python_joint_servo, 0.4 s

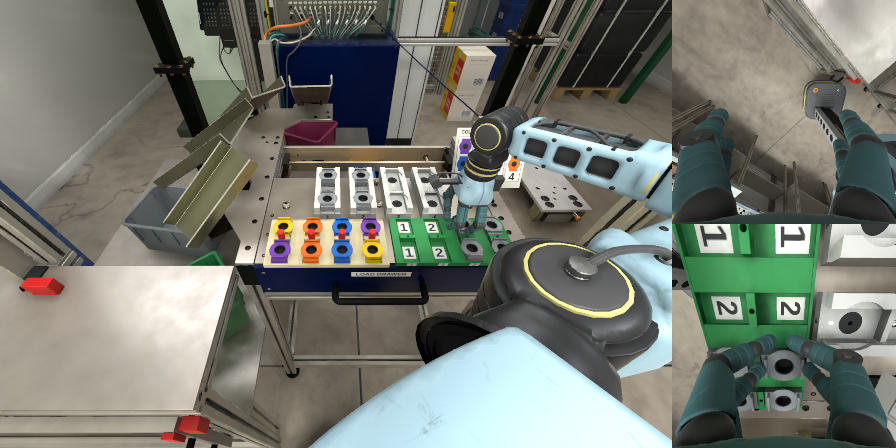R joints 82 122 -92 116 90 -80 35, 248 -542 37, 0 0 -100, 76 -65 0, 9, tips 19 -15 128, 19 10 127, -19 28 131, -19 -28 131. L joints 7 145 2 69 -39 115 -102, 327 464 448, 0 0 -100, 0 -100 0, 112, tips 19 66 131, 19 -66 131, -19 -66 131, -19 66 131. Torso joints 706. Base. Head -42 48. Camera 110 -53 505, 50 -45 -74, -67 -74 0
right.servo_j([1.428, 2.121, -1.606, 2.022, 1.572, -1.396, 0.613])
right.gripper.move(0.009)
right.move_thumb(0.019, -0.015, 0.128)
right.move_index(0.019, 0.010, 0.127)
right.move_middle(-0.019, 0.028, 0.131)
right.move_ring(-0.019, -0.028, 0.131)
left.servo_j([0.129, 2.527, 0.027, 1.208, -0.676, 2.006, -1.775])
left.gripper.move(0.112)
left.move_thumb(0.019, 0.066, 0.131)
left.move_index(0.019, -0.066, 0.131)
left.move_middle(-0.019, -0.066, 0.131)
left.move_ring(-0.019, 0.066, 0.131)
torso.move(0.706)
base.move(0.000, 0.000, 0.000)
head.move(-0.732, 0.839)

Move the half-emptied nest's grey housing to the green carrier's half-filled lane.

right.gripper.move(0.036)
right.move_thumb(0.019, -0.029, 0.131)
right.move_index(0.019, 0.028, 0.131)
right.move_middle(-0.019, 0.028, 0.130)
right.move_ring(-0.019, -0.028, 0.130)
head.move(-0.730, 0.838)
